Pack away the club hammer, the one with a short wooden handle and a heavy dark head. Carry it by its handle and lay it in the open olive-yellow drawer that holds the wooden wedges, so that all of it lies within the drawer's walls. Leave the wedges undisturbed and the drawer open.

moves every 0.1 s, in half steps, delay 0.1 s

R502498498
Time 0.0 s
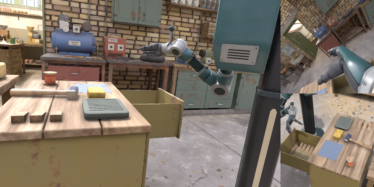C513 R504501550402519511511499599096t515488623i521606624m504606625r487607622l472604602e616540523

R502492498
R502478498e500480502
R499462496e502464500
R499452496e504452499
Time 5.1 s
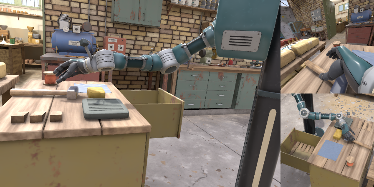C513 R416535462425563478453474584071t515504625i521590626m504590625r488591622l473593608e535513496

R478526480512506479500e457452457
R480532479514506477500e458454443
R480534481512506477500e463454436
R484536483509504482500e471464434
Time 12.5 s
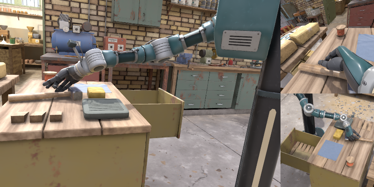C513 R412545453436567462451503587000t539541624i521554626m505533601r489544610l474553607e526500492

Rm500496491r501497497l501495498
Rm500498493l502494497
Ri500496498m501502497r501491490l504492495
Ri500494497m500501495r501491490l505490494
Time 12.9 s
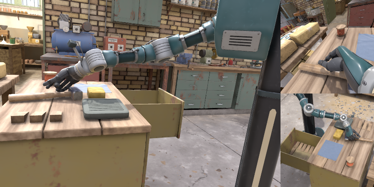C513 R412545452436567462451503587000t539541623i521554626m505526589r490537605l476549605e526501492

Ri500492496m500501495r501492490l504491493
Ri500493496m500500494r501493489l504491493
Ri499494496m500501495r501494489l504491493
Ri499495496m500501495r500496491
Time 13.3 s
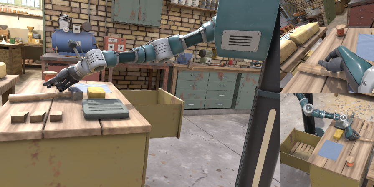C513 R412545453436567462451503587000t539541623i521545621m505528583r492527592l479539598e526501492

Ri499496497m500502496r500499494l503497497
Ri500496496m500502496r500501495
Rm500502496r500501496
Ri500497496m500502496r500501496
Ri500497496m500502496r499501496
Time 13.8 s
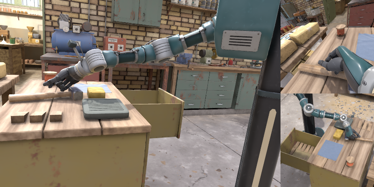C513 R412545453436567462451503587000t539541623i520538615m505531575r492524579l481532593e526501492

Ri500497496m500502496r499501496
Ri500497496m500503496r500501496
Ri499498496m500503497r500502496
Ri499498496m500503497r500502496
R502498498i499498496m500503497r500502496
Ri500498496m500503497r500502496
Ri500498496m500503497r500502496
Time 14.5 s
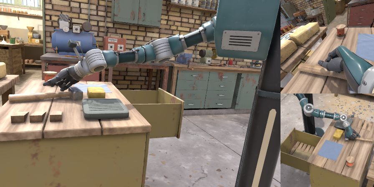C513 R412545452436567462451503587000t539541623i519533606m505537567r492528570l482532593e526501492

Ri500498496m500503498r499502496
Ri500499496r499502497
Ri500499496r499503497
R502498498i500499496r500503497
R502492498501500496500i500498495r500503497
R500482498504498489500i500498495r500503497
R497472496507498484500i500498495r500503497
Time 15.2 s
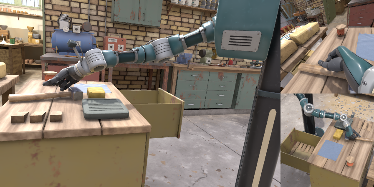C513 R412545452437567462451503587000t540541623i519531599m505540564r491533563l483533593e526500492

R497466494508498480500i500499495r499503497
R497460493508498478500i500499495e476450480
R499454496510498476500i500499495e474438481
R506438501508498480500i500498495r500501500e479440496
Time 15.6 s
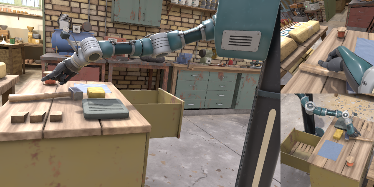C513 R412539452446577465451505587000t540541623i519531596m505540564r490537559l483533593e522493489

R513424506508498486500i500498494e488450512
R518424509e495462525
R518438509504500499500i500498494e497464527
R513464504e497476517
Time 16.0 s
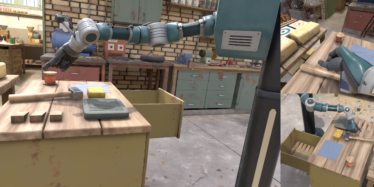C513 R414526453455584469451506587000t540541623i519531594m505540564r490538559l483533593e520483491

Ri500499494
R502498500
Ri500499494
Ri500498494
R506502499500500502500t481489502i501510519m500496524r500495523l492525515
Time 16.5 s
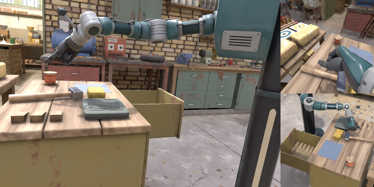C513 R415522454454584470451505587000t541541623i519531591m505540564r490538559l483533593e520480494

R510512498503498507500t481483502i503538535m499524559r498521558l488540516
R516524499507498513500t482479501i501543531m499532553r498536556l491539512
R522536498510496518500t487479500i501534515m499542532r498548535l495528503
R524540497510496522500t493484500i500520503m499521508l500515500
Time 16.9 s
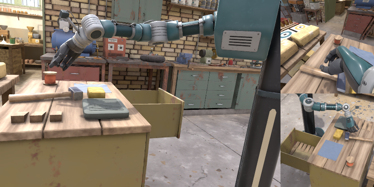C513 R416524454451582471450501587018t524526625i521562623m505555617r489552612l472568609e521482496

R526544497510496522500t495491500i500511500m500514503r499515502l501509499
R524538497510496520500t497497500m500507501
R520532498507496517500e518540511
R512520498505496513500e515534505
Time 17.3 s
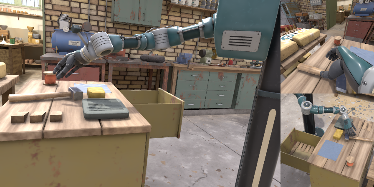C513 R421532454440576475449487585055t516512625i521582625m504581625r487582621l472584609e524489500

R506510499e508520500
hold
hold
hold
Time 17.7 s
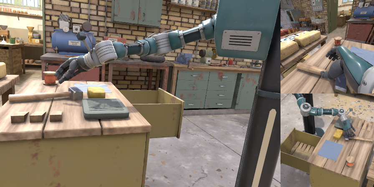C513 R422534454436573475448482583056t515512625i521583625m504582625r487583621l472585609e526494501

R497506496503502495500
R492516491508502490500
R487524486511504484500
R485530485513504481500
R482532483512504479500
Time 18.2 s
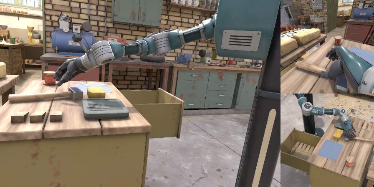C513 R420537453440578480448482584056t515512625i521583625m504582625r487583621l472585609e524493496

R482534483512504479500
R485536485511504482500
R487540486509504484500
R492540491508502490500
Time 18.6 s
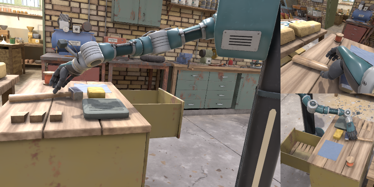C513 R417544450451586488448483584056t515512625i521583625m504582625r487583621l472585609e521493483

R497534494505502495500
R500528498
R502524500500500500500
hold
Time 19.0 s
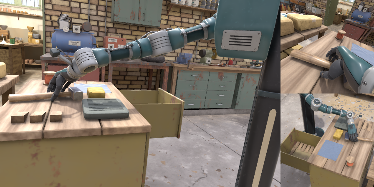C513 R415551449455589492449482584056t515512625i521583625m504582625r487583621l472585609e521494473

R500520502t499498500
Rt497497500
hold
Rt496497500
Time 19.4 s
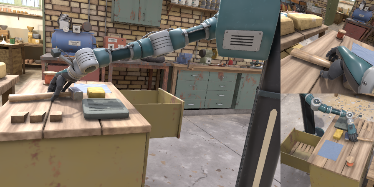C513 R416551449456589490448483584055t517513624i521583625m504582625r487583621l472585609e521494472

R500514500502502502500t497504500i500495500m500495500r500495500l500493500
R500508500501500504500t498504500
R500504500t498505500i500495500m500495500r500495500l500494500
R500504500504502501500i500495500m500495500r500495500l500494500
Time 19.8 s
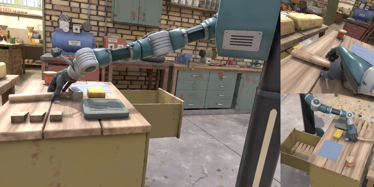C513 R415551449455589489447484583050t517514624i521578625m504578625r487580621l472578609e521494473

Rm500495500r500495500l500494500
Rt498504500i500496500m500495500r500495500l500494500
Rt499504500i500496500m500495500r500495500l500494500
Ri500496500m500495500r500495500l500495500
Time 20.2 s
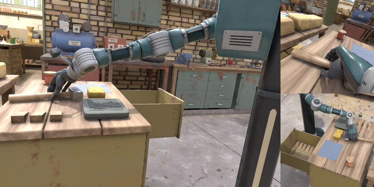C513 R415551448456589491448482583041t516517624i521573625m504572625r487575621l472571609e521494473

R502506502t499504500i500496500m500495500r500495500l500495500
Rt499504500i500496500m500495500l500495500
Rt499504500i500496500m500495500r500495500l500495500
Rt499504500i500496500m500495500l501495500
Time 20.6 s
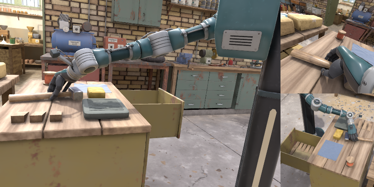C513 R415551449455589492448482583031t516521624i521568625m504566625r488573621l472565609e521494472

Rt499504500i500496500m500495500l501495500
Rt499504500i500496500m500495500r500495500l500495500
Rt499501500i500501500m500499499l500501500
R504506497498500498500t500513497i500495498m500497498r499490500l501500500
R504504497494500499500t502526492i499488496m500494497r499487500
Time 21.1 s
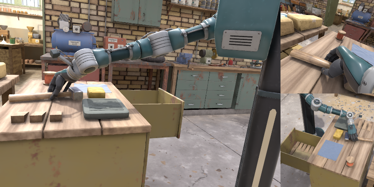C513 R415551449455589492448481583024t516524624i521565625m504561626r488571622l472560609e521494472

R504500499488500502500t503536486i499482494m500490496l500498500
R506498499481502506500t504532487
R506496499475502507500t503521491i500483494m500493498r500486497
R504492501473500507500t501510497i500486495m500495499r501487497l500498500e503504548
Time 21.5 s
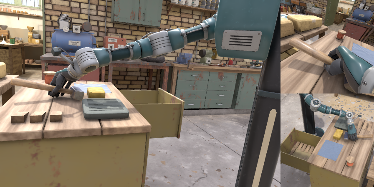C513 R415550449454588488448484584000t516547617i520556622m504553622r487563623l473559609e521494476

R504488501473500507500i500485494
R503484504475500509500t501510497i499485494m501496499r500496500
R505482503475500509500t502513495i498485494m501496499r499500502l500498500
R503484504477498508500t502516493i498484494m500496499
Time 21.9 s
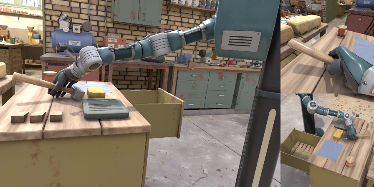C513 R415549449450582473449497586000t516545619i522554623m504549622r488551620l473558609e523496485

R503486504477500508500t502517492i499483493m500495498r500499501l501498499
R503486504479500508500l501497499
R502488502481500506500t502517492i496484493m500495498r500498500
R502490502487498505500t503517492m500495498r500498500l500499500
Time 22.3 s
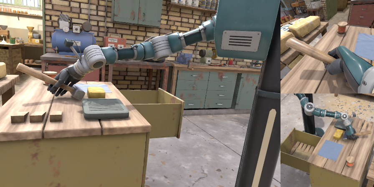C513 R415547449446575462448506585000t516546620i525551623m504548622r487551622l473556609e525498492

Rt504518492m501494498
R502496500498500500500r500498500
Ri494487494l501499500
Ri494486493m500494497
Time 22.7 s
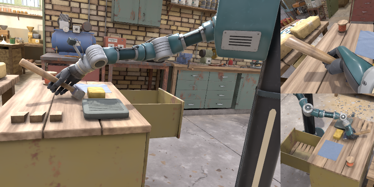C513 R416545449444570456448512584000t516546620i526549623m505547623r487548622l473555609e526499494

Rt510517492i495484492m499499497r501501499l503494497
Rt514517492i498481490m500490492r502490494l505489495
Rm500487491r503487492l504491496
Ri499478488m501488491r503487492l501496499
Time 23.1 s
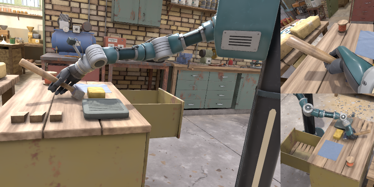C513 R415545449445570456448512584000t515547620i521552624m504547622r488546620l476550606e526499494

Rt513518490i498477487m501488490r503488491l499500501
Rt513519490m500489490r502490491l499501501
Rm500489489r501492492
Ri498476486r499492491
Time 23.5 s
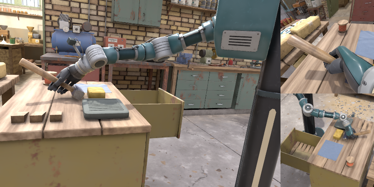C513 R415545449445570455447512584000t516546621i521552624m505537615r491531611l475547606e526499494

R504498499500502500500
hold
Rt517519490m500494492r501499496l501498499
Rl503496498
